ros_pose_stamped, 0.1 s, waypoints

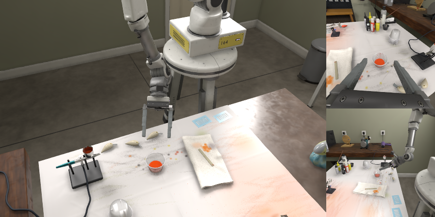R 334 -351 116, 75 -37 -55, -44 -90 0, 80. Camera 967 -589 844, -69 29 -67, 39 92 0
pose: {position: {x: 0.3340, y: -0.3510, z: 0.1162}, orientation: {x: 0.857, y: -0.200, z: 0.462, w: 0.109}}
gripper: {position: 0.0795}

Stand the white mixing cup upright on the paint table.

finished: true
